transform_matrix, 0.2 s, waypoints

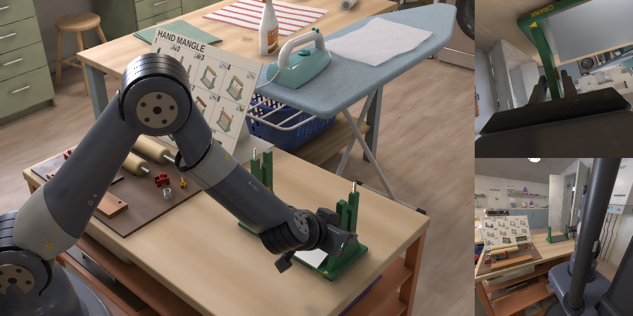R 595 -265 86, 83 0 -56, 0 100 1, 31. Base. Camera -169 -763 860, 58 60 -55, 70 -71 -4
matrix: -0.560 0.003 0.828 0.595 0.006 1.000 0.001 -0.265 -0.828 0.005 -0.560 0.086; gripper: 0.031
base: 0.000 0.000 0.000

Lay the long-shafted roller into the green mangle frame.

matrix: -0.559 0.003 0.829 0.580 0.006 1.000 0.001 -0.265 -0.829 0.005 -0.559 0.096
